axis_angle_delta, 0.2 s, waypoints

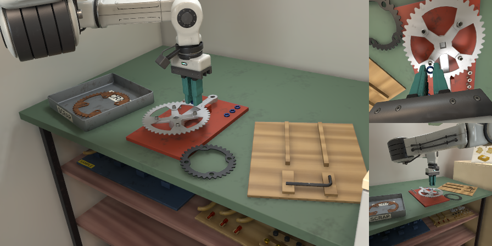R 711 123 97, 0 0 -100, -25 97 0, 16. Base. Camera 131 -680 575, 49 72 -48, 80 -60 -9

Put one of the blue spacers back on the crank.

position: 0.0 0.0 -2.2; gripper: 0.0
base: 0.0 0.0 0.0
